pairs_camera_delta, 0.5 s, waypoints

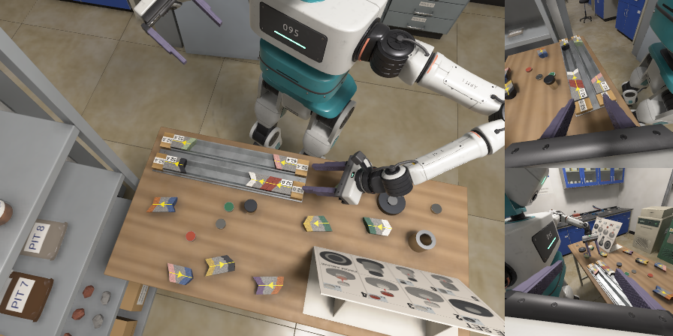R -138 -338 886, 73 67 13, -67 74 -4, 128. L 179 30 1000, -64 0 76, 43 -83 35, 68. Base. Camera 1032, -2 -39 -92

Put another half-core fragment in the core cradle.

R: position x=+0 y=+0 z=+0 rotation rx=+0.0 ry=+0.0 rz=+0.0 | L: position x=+142 y=+18 z=+19 rotation rx=-0.1 ry=+2.2 rz=+3.4 | base forward=+0 left=+0 turn_left=+0.0
